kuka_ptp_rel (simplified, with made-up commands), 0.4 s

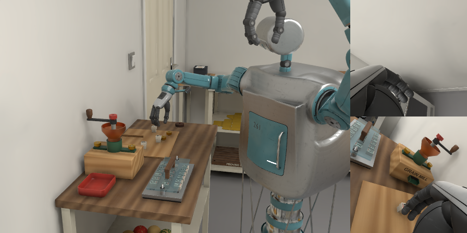R joints 130 122 -111 123 91 -68 -18, 329 -478 963, 0 1 -100, 95 33 1, 35, tips 15 22 124, 24 72 125, 7 72 125. L joints 147 41 -74 69 -90 115 -150, 451 300 1406, 0 0 -100, -100 0 0, 45, tips 15 -17 124, 21 -77 125, 4 -77 125. Torso joints 279. Base. Camera 985 899 1471, -45 -84 -30, -89 47 1

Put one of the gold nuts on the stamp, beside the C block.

R: PTP_REL {A1 0.35, A2 5.26, A3 1.85, A4 -15.43, A5 11.62, A6 -10.62, A7 -33.80}
R: GRIP(35.3)
L: PTP_REL {A1 -0.16, A2 0.13, A3 0.00, A4 0.26, A5 0.04, A6 -0.08, A7 0.12}
L: GRIP(44.7)
SET_torso({t1 0.9})
